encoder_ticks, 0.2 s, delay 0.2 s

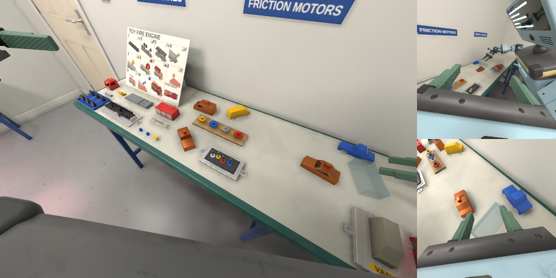R joints 81 99 -66 104 -45 39 -60, 475 -483 99, 57 49 -66, 65 -76 -1, 58. L joints 52 57 25 116 -39 79 -35, 372 307 378, 14 -99 -7, -99 -14 -6, 110. Torso joints 363. Base. Head 8 51. Camera 205 11 459, 63 9 -77, 15 -99 0
2972,3175,1292,3230,1538,2496,1365,58,2637,2696,2335,3372,1603,2951,1646,110,363,0,0,2048,2143,2624

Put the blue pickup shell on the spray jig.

2972,3176,1291,3230,1539,2495,1365,58,2638,2696,2333,3372,1603,2951,1645,110,363,-1,-9,2151,2143,2624
